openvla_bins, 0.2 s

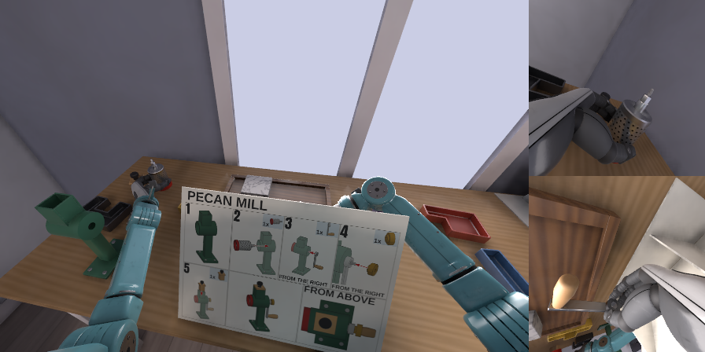R 84 126 569, -88 -11 46, -16 99 -6, 16, tips 15 33 123, 22 65 125, 4 62 124. L -374 12 730, 24 -39 89, 97 15 -19, 45, tips 15 -15 124, 21 -75 125, 4 -76 126. Base. Head 10 39. Camera 537, 0 -78 -62

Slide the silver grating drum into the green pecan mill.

131 119 122 135 123 126 2 128 128 128 128 128 128 128 128 128 135 125 119 128 129 137 82 128 128 128 128 128 128 128 128 128 128 128 128 128 128
